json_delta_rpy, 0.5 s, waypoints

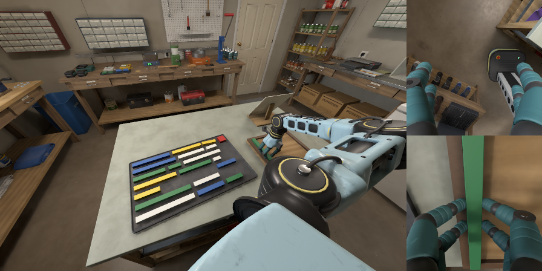R 181 -652 45, 0 0 -100, -50 -86 0, 18, tips 19 -17 130, 19 17 131, -19 18 131, -19 -16 130. L 393 410 304, 0 0 -100, 0 -100 0, 112, tips 19 66 131, 19 -66 131, -19 -66 131, -19 66 131. Base. Head -47 42. Camera 108 -62 613, 50 -55 -67, -73 -68 0

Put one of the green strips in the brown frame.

{"right": {"position": {"x": 1.0, "y": 1.2, "z": 10.2}, "rotation": {"roll": 0.1, "pitch": 0.0, "yaw": 0.5}, "grip": 0.20, "thumb": {"thumb_x": 0.0, "thumb_y": -2.6, "thumb_z": -0.1}, "index": {"index_x": 0.0, "index_y": 2.1, "index_z": -0.3}, "middle": {"middle_x": 0.0, "middle_y": 2.1, "middle_z": -0.3}, "ring": {"ring_x": 0.0, "ring_y": -3.7, "ring_z": -0.2}}, "left": {"position": {"x": 0.0, "y": -0.1, "z": 0.0}}}
